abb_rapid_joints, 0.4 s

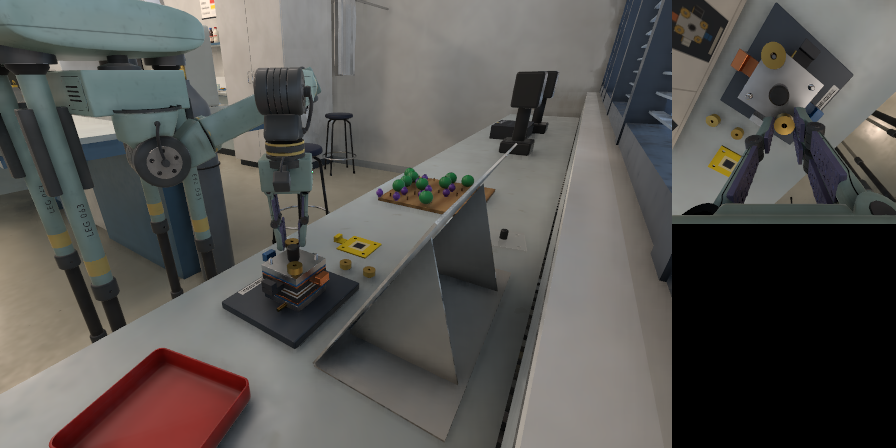R joints -73 109 74 128 66 90 -4, 579 27 114, 0 0 -100, -81 -59 0, 24. Torso joints 561. Base. Camera 953 -372 386, -52 75 -42, 82 57 -1
MoveAbsJ [-72.9,108.6,74.4,127.8,65.9,90.2,-3.6], vmax, fine, tool0;
g_MoveTo 24.3;
Set_torso [560.7];
Set_base [0.0,0.0,0.0];

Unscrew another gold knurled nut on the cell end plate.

MoveAbsJ [-72.4,106.2,73.3,127.9,67.1,92.5,-22.2], vmax, fine, tool0;
g_MoveTo 39.4;
Set_base [-0.2,-0.2,0.0];
